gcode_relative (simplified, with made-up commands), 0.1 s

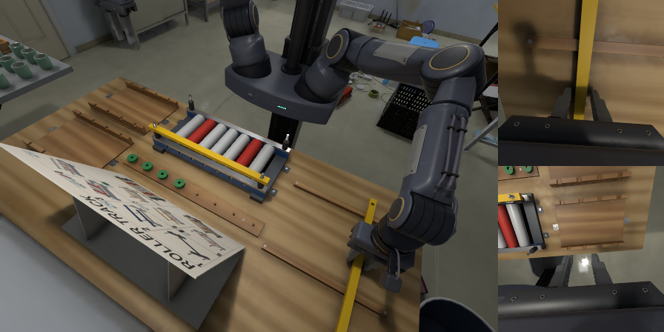R 423 -381 1061, 0 0 -100, 3 -100 0, 34. L 581 455 825, 0 0 -100, 1 -100 0, 32. Camera 878 279 1372, -57 -27 -77, -50 86 7

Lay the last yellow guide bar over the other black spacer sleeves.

T2 G91 G1 X0.3 Y-0.5 Z-0.3 A0.0 B0.0 C0.0 S0.1
